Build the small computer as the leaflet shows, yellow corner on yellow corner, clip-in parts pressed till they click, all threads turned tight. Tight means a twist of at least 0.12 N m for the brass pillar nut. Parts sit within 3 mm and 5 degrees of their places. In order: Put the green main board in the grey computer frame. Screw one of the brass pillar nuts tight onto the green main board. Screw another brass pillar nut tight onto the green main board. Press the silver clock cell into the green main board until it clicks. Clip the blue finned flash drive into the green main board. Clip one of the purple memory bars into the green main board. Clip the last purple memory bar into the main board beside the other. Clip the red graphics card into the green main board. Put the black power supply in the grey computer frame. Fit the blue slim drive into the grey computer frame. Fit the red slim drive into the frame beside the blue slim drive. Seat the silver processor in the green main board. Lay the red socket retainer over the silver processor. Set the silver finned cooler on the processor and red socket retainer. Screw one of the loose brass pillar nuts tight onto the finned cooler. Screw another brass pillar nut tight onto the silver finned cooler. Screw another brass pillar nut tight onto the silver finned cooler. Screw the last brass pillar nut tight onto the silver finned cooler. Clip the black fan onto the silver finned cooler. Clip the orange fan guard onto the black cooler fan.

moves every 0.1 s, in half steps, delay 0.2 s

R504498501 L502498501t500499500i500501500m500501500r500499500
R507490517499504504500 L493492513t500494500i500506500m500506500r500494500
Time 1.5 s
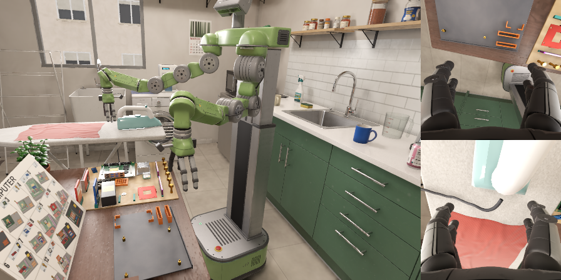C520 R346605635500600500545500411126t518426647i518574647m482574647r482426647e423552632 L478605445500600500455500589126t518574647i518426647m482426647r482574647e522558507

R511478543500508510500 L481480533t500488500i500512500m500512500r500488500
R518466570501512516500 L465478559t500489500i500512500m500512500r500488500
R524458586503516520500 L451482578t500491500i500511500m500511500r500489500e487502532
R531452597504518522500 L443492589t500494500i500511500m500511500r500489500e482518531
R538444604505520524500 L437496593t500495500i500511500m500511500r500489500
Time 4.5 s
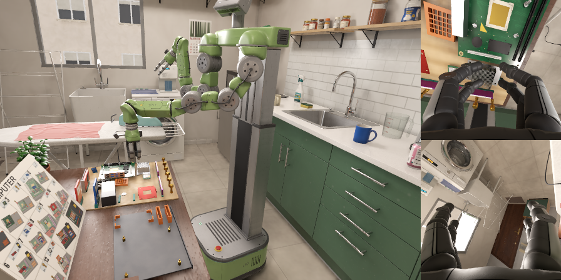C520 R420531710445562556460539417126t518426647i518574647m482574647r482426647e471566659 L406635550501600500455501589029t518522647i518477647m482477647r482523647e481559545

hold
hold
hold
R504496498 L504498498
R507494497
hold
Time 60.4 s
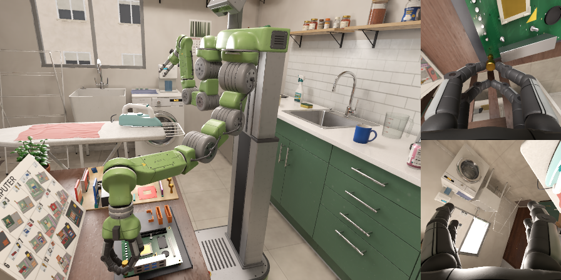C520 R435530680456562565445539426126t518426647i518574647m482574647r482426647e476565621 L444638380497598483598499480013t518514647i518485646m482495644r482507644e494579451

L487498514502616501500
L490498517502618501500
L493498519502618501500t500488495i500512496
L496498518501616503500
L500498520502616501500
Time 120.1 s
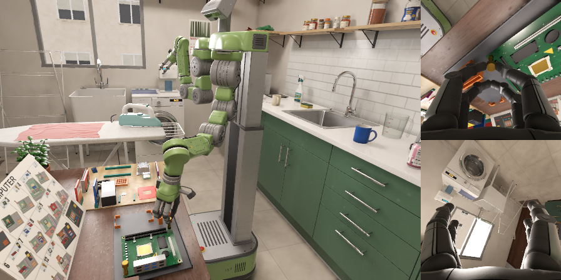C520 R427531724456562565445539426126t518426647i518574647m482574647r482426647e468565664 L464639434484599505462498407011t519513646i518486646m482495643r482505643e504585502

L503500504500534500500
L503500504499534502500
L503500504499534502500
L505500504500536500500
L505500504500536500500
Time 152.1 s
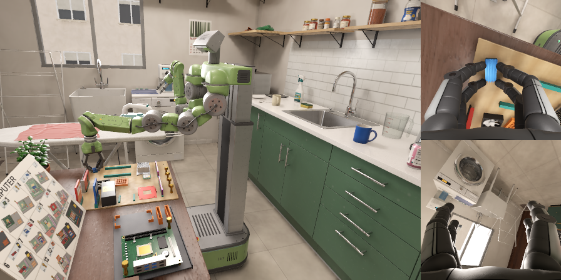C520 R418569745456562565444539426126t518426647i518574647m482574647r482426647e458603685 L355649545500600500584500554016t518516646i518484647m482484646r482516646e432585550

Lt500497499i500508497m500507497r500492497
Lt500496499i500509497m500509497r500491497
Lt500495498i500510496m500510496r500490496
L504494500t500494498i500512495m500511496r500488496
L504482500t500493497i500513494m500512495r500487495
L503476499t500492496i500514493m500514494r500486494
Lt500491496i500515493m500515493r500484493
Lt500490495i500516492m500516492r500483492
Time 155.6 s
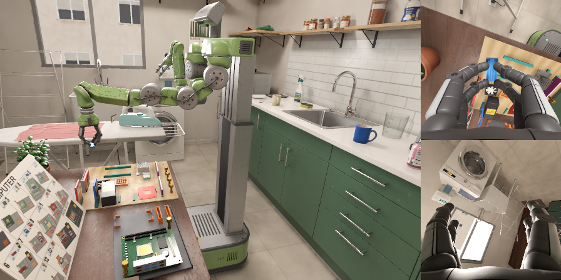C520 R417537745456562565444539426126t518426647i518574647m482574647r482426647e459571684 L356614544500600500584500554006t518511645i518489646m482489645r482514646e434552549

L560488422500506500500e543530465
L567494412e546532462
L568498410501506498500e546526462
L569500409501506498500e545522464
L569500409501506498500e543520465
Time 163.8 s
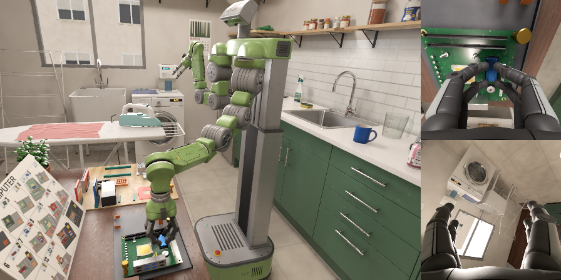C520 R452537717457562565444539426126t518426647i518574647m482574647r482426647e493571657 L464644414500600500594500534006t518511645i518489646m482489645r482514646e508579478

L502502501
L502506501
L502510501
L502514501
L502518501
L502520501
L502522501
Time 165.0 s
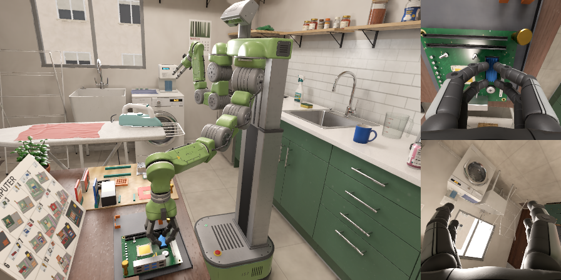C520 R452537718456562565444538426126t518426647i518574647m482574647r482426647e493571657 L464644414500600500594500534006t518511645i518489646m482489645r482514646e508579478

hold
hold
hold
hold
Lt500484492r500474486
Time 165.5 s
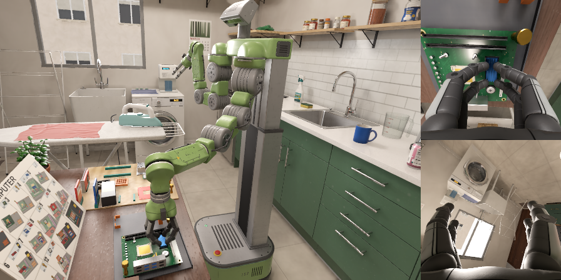C520 R452537717457562565444539426126t518426647i518574647m482574647r482426647e493571657 L464644414500600500594500534006t518511645i518489646m482489645r482514646e508579478

Lt500488495i500519491m500519491r500480491
L502494501t500497499i500506497m500506497r500492497
Lt500503501i500497500m500497500r500501500
L502492501t500505501i500495501m500496501r500502501
L502486501m500495501
L502482501m500497501
L502472501i500499500
L502462501
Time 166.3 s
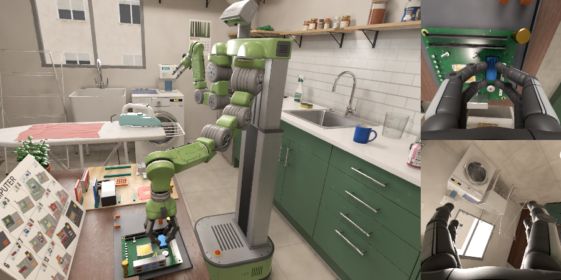C520 R452537717457562565444539426126t518426647i518574647m482574647r482426647e493571657 L465643414500600500594500534014t518515646i518485646m482485646r482515646e508579478

L502458501
L502458501
L502474501
L502490501
hold
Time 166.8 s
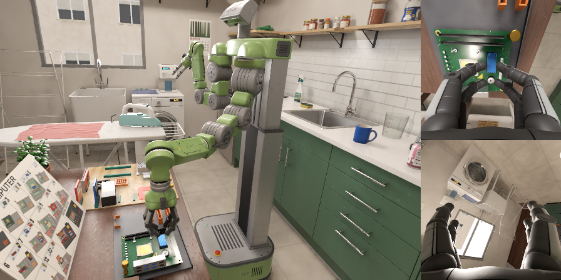C520 R452537717457562565444539427126t518426647i518574647m482574647r482426647e493571657 L465634414500600500594500534016t518516646i518484646m482484646r482515647e508576478

hold
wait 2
Lt500508503i500492503m500492503r500508502
Lt500526505i500473505m500473505r500527505
Lt500544504i500454503m500454503r500546503
Lt500545499i500451498m500451498r500550498
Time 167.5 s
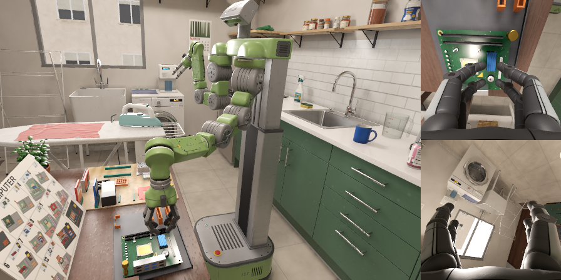C520 R452537717457562565444539426126t518426647i518574647m482574647r482426647e493571657 L465633414500600500594500534023t518520648i518481648m482481648r482519648e508575478

Lt500534495i500465495m500465495
Li500482495r500518495
hold
hold
L497488525t500495500i500502500m500502500r500498500
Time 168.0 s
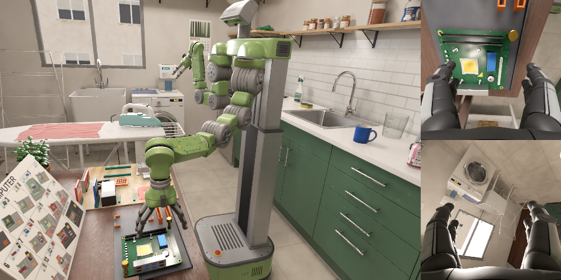C520 R452537717457562565444539426126t518426647i518574647m482574647r482426647e493571657 L465633414500600500594500534126t518574647i518427647m482427647r482573647e508575478

L491480553500502500500t500487500i500508500m500508500r500492500
L485480579i500512500m500511500r500489500
L484484596500502500500t500491499i500511499m500510499r500490499
L481490608502502501500t500494499i500511499m500510499r500490499e513524568
L482494611502504501500t500495500i500511500m500511500r500489500
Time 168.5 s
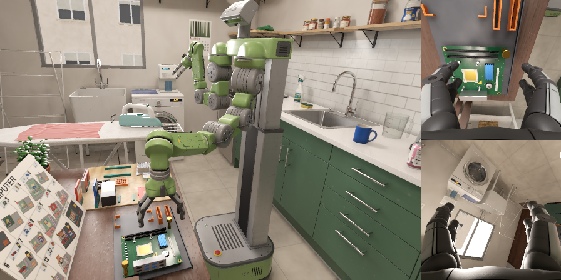C520 R452537717457562566444539427126t518426647i518574647m482574647r482426647e493571657 L462630425500600499594501533109t518562647i518436647m482436647r482564647e509577484

L482498611t500495500i500513500m500512500r500488500
L480500610503502499500t500495500i500513499m500512500r500488500
L479500612503502499500t500493500i500512494m500512496r500488496
L479500612503502499500t500492500i500513488m500512491r500488491
L479500612503502499500t500492500i500513486m500513485r500487486
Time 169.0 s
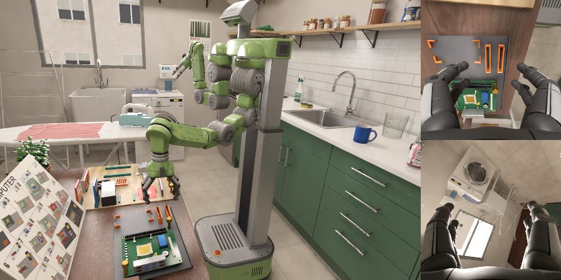C520 R452537718457562566444539427126t518426647i518574647m482574647r482426647e493571657 L457629457499600499595501531080t518552647i518457645m482455646r482545646e515583505

L481500612503504499500t500492496i500511489m500511487r500488487e517504545
L481500612t500491492i500510495m500510492r500489492e516506542
L480502610502502501500t500491489i500510498m500510497r500490497
L480506610502502501500t500488488i500512500m500511500r500489500
L480510610t500489491i500512500m500512500r500488500
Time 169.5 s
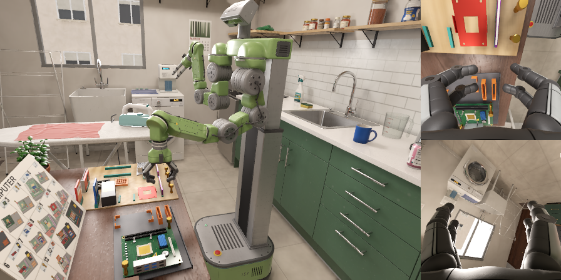C520 R452537718457562565444539427126t518426647i518574647m482574647r482426647e493571657 L452629482500600499596500529051t518540641i518473631m482471631r482528631e519584515

L483514603503502499500t500491495i500505500m500510500r500493500
L486520588t500492499i500505500m500505500r500494500
L490530559502502501500t500491500m500504500r500496500
L496536531t500488500m500502500
L499524511t500497498i500506497m500506497r500494497
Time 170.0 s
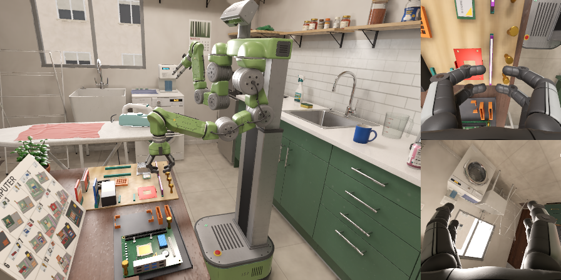C520 R452537718457562565444539426126t518426647i518574647m482574647r482426647e493571656 L447634509500600499596500527022t518523631i518485631m482485631r482515631e521584523

Lt500499500i500501500m500501500r500499500
Lt500497500
Lt500495498i500505498m500505498r500495498
Lt500497500i500499501m500499501r500501501
Lt500499500r500502500
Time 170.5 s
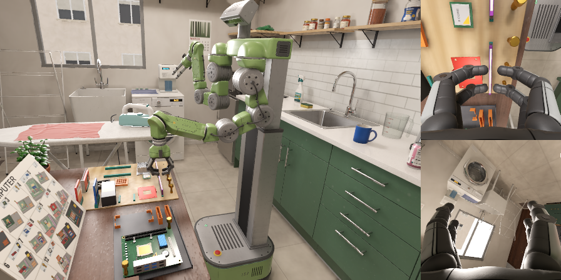C520 R452537718457562565444539426126t518426647i518574647m482574647r482426647e493571657 L447637510500600500596500527011t518515630i518488630m482488630r482512630e522586524

Li500496501
L503500499
Li500499500m500499500
L503500499
hold
hold
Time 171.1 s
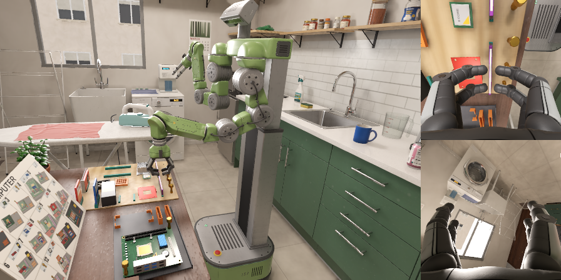C520 R452537718457562565444539426126t518426647i518574647m482574647r482426647e493571657 L447637510500600500596500527011t518514630i518486631m482487631r482514630e522586524

L502516496
L501534494
L503542495
L503536497502500501500
L503528497
L503518499
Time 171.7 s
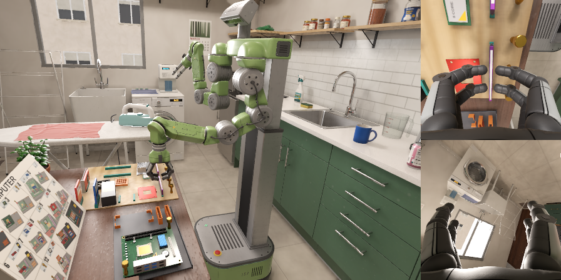C520 R452537718457562565444539426126t518426647i518574647m482574647r482426647e493571657 L446644509500600500596500527011t518514630i518486631m482487631r482514630e522588524

L503510499
hold
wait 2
Lt500495500i500505500m500505500r500495500
hold
Lt500495500i500505500m500505500
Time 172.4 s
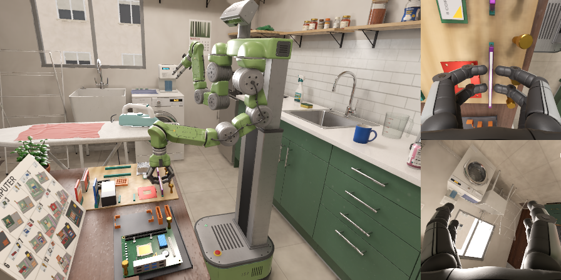C520 R452537718457562565444539426126t518426647i518574647m482574647r482426647e493571657 L447648509500600500596500527011t518514630i518487631m482487631r482514630e522590524

Lt500496500i500505500m500505500r500495500
Lt500501500i500501499m500501499r500499500
Lt500498498i500506496m500506496r500495497
hold
Li500505497
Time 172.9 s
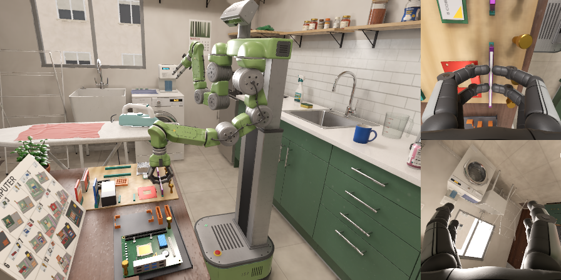C520 R452537718457562565444539426126t518426647i518574647m482574647r482426647e493571657 L447647509500600500596500527002t518509631i518491631m482491631r482509631e522590524

hold
Lm500506496r500494496
Lt500497498i500507496m500507496r500493496
Lm500508496r500492496
Lt500496497i500508495m500509495r500491495
Lt500495497i500509495
Li500510494m500510494r500490494
Lt500494496m500511493r500489493
Li500511493m500512493r500488493
Lt500493495i500512492m500512492r500487492
hold
Lt500492494i500514491m500514491r500486491
L503490499e496502500
L503476499t501491494i500515490m500515490r500484490e496498500
L502458492500496500500i500516489m500516489r500484489
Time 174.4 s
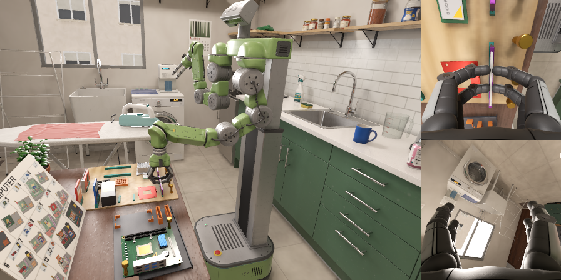C520 R452537718457562565444539426126t518426647i518574647m482574647r482426647e493571657 L447648509500600500596500527002t518509630i518492630m482492630r482509631e522590524

L501442478500488500500t500490493m500517489r500483489
L500438452500474500500i500517488m500517488r500482488
L501442421500458500500t500489492i500518487m500518487
L501452397501448498500m500519487r500481487
L503460384500440500500
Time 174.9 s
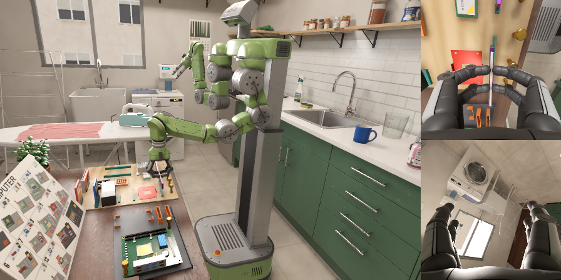C520 R452537718457562565444539426126t518426647i518574647m482574647r482426647e493571657 L446635503499600500592500539001t518509630i518492630m482492630r482509630e520584521

L503470380498438499500
L503478378498436499500
L502482377498436499500e464480444
L502488377497434501500e466482440
Re501500498 L502494376497434501500e468482437
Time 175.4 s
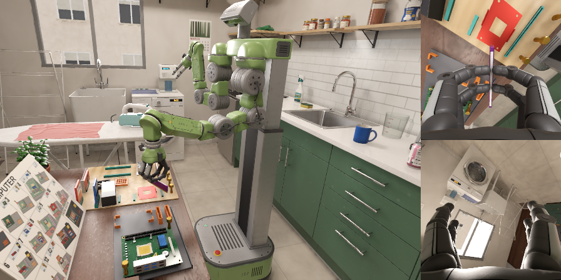C520 R452537718456562565444539426126t518426647i518574647m482574647r482426647e493571657 L447627473500600501558499581001t519509630i518492630m482492630r482509631e511577509

L502496376497434501500
L503498378497436501500
L503498380497436501500
L502502386497440501500
L500506399497448503500
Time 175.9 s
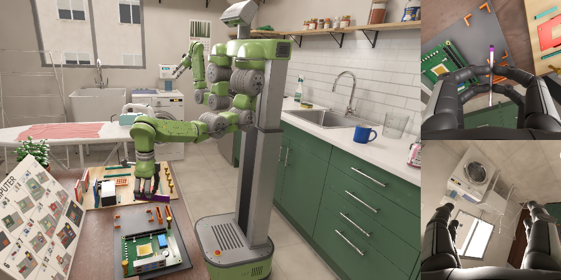C520 R452537718456562565444539426126t518426647i518574647m482574647r482426647e493571656 L447626444501600501509499600001t519509630i518492630m482492630r482509630e504571494

L502516424495460502500
L500526452496474500500
L500526476497486501500
L500514491
hold
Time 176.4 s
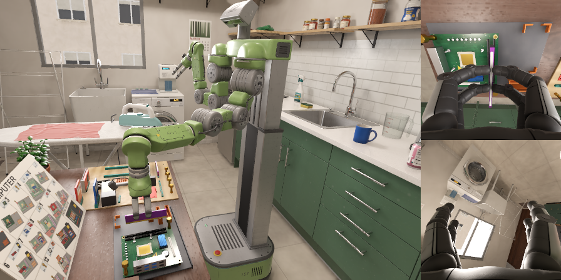C520 R452537717456562565444539426126t518426647i518574647m482574647r482426647e493571656 L447630421501600501467499594001t519509630i518492630m482492630r482509630e498564478

hold
hold
hold
hold
L498498504
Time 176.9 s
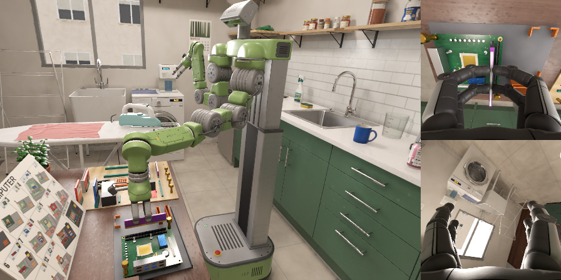C520 R452537717457562565444539426126t518426647i518574647m482574647r482426647e493571656 L447631420500600500466500594001t519509630i518492630m482492630r482509630e498564478

hold
hold
hold
L504520502e500500500
L503540503
L503544503
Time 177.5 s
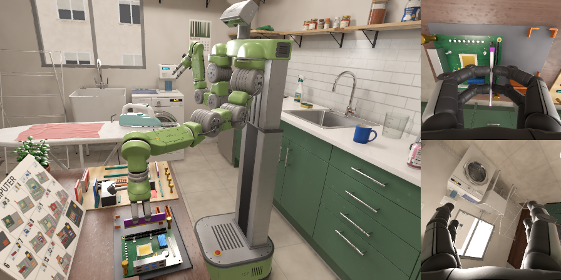C520 R452537717457562565444539426126t518426647i518574647m482574647r482426647e493571656 L447631420500600500466500594001t519509630i518492630m482492630r482509630e498564478

L502532501
L502516501i501519486m501519486r501481487
hold
hold
hold
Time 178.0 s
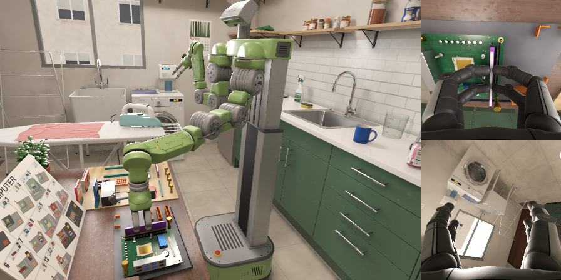C520 R452537717457562565444539426126t518426647i518574647m482574647r482426647e493571656 L447640421500600500466500594001t519509630i518492630m482492630r482509630e498567478

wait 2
L501500498499500502500
L503502499e501510503
Re499500497 L503504499e501516503
L502504501498500499500
L502504501
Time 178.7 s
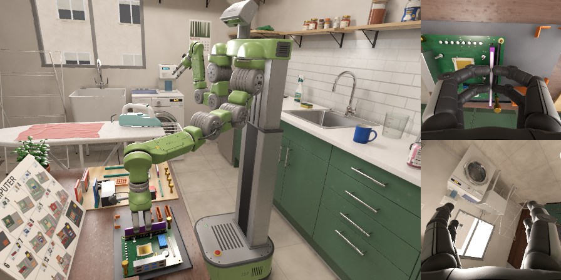C520 R452537717457562565444539426126t518426647i518574647m482574647r482426647e493571656 L447640420499600500466500594001t519509630i518492630m482492630r482509630e498568478

L502506501
L502508501
L502508501
hold
hold
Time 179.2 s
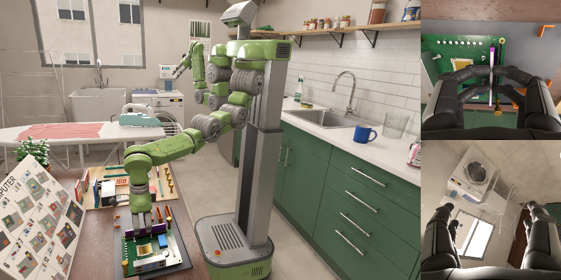C520 R452537717457562565444539426126t518426647i518574647m482574647r482426647e493571656 L447642420500600499466501594001t519509630i518492630m482492630r482509630e498570478

L502506501
hold
Le499490497
L504510502
L504516502
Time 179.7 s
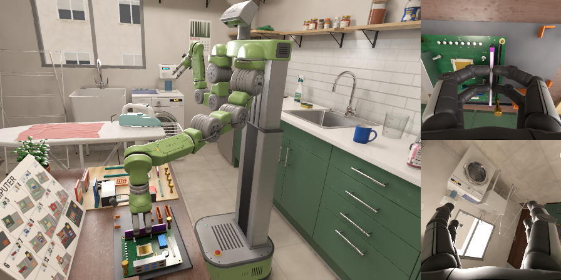C520 R452537718457562565444539426126t518426647i518574647m482574647r482426647e493571656 L447642420499600499466501594001t519509630i518492630m482492630r482509630e498570478

L502514501
L501518503t499489492i501519486m501519487r501481488
L502524501
L502528501
hold
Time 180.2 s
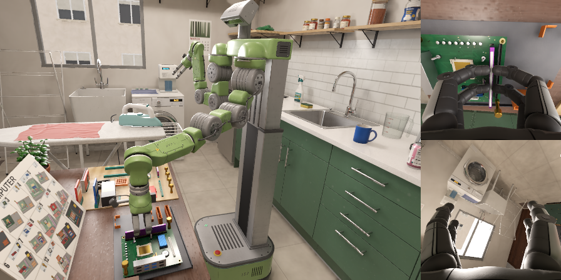C520 R452537718456562565444538426126t518426647i518574647m482574647r482426647e493571656 L447643420500600498466502594001t518509630i518492630m482491630r482510630e497568478

hold
L502518501
L502512501
L502504501
L502498501
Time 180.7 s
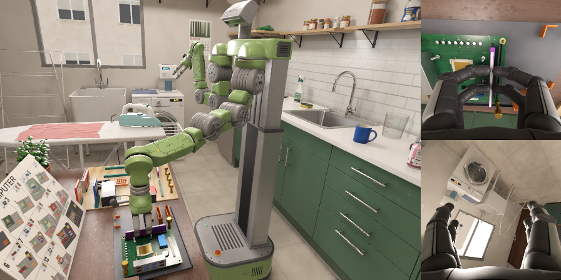C520 R452537718456562565444538426126t518426647i518574647m482574647r482426647e493571656 L447643420499600498466502594002t518509629i518492630m482491630r482510630e497568478

L502496501
hold
Lt501488492i500519487r500480487
hold
hold
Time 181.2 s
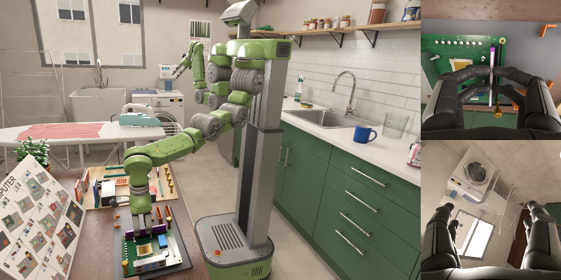C520 R452537717457562565444539426126t518426647i518574647m482574647r482426647e493571656 L447643420500600499466501594001t518509630i518492630m482492630r482509630e498568478

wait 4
Lt500494496i500510494m500511494r500489494
L502496501t500500499i500501500m500501500r500499500
Lt500501500i500499500m500499500r500501500
Lt500502500i500498500m500498500r500502500
Lt500502500
Li500497500m500497500
Lt500501500m500498500
L502498501
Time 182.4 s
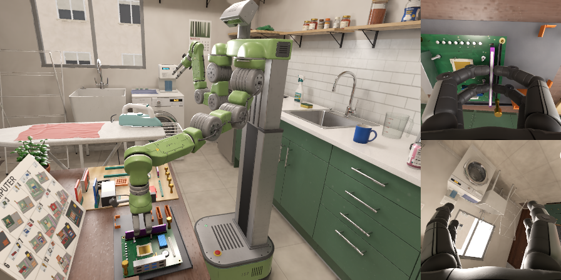C520 R452537717457562565444539426126t518426647i518574647m482574647r482426647e493571656 L447643420500600499466501594006t518511630i518489631m482489631r482511631e498568478

L502490501t500500501
L502474501e502498501
L500462513500504500500e506502511
L500456538500514500500
L497460565500524500500
L495472588500532500500
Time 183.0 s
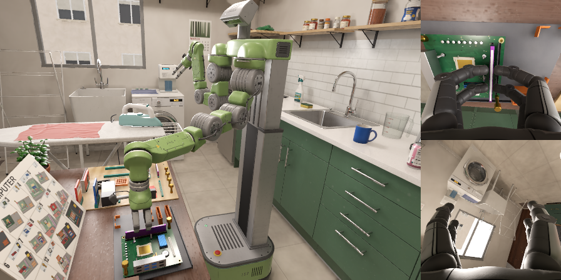C520 R452537717457562566444539427126t518426647i518574647m482574647r482426647e493571656 L447637422499600499468501595007t518511631i518488631m482488631r482511631e499569481

L492482602503538499500
L493488607503540499500
L493492607501540498500
L493496607501540498500
L493496607503540497500
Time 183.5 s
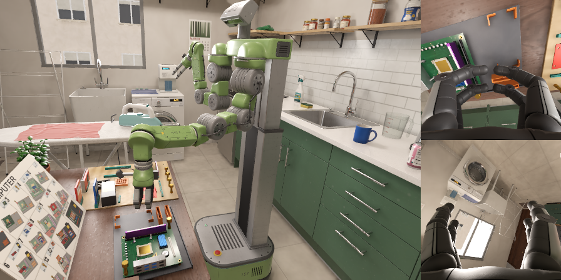C520 R452537718457562565444539427126t518426647i518574647m482574647r482426647e493571656 L445631446498600498498502600007t518511631i518488631m482488631r482511631e505574498

L493498607503540497500
L493500605503538499500e518512548
L493500605503538499500e518514546
L491500606503540499500e516512542
L491500606501540498500
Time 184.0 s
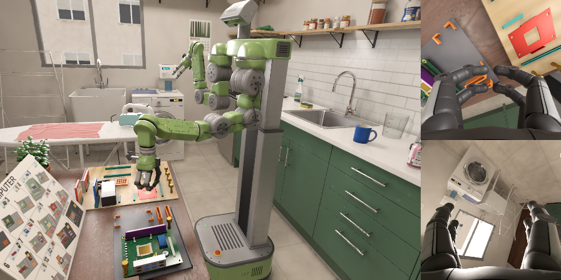C520 R452537718457562565444539427126t518426647i518574647m482574647r482426647e493571656 L443630470499600498529502596007t518511631i518488631m482488631r482511631e510576509

L493502607503540499500
Re501500498 L493502605503540499500e509512533
L493500605503540499500e506510529
L493500605501540498500e504506528
L493500605503540499500e500500529
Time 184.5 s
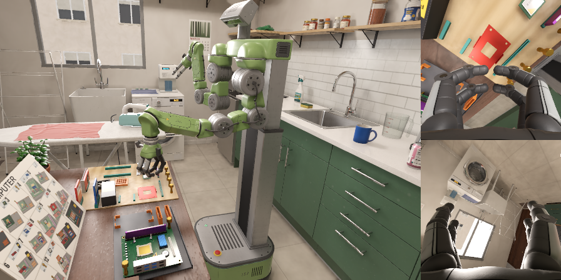C520 R452537718457562565444539426126t518426647i518574647m482574647r482426647e493571656 L440630500499600499564502577007t518511631i518488631m482488631r482511631e515580521

L493504605503540499500e496502527
L492502604503538499500
L492504604502538501500
L493506600502538501500
L495512597503536499500
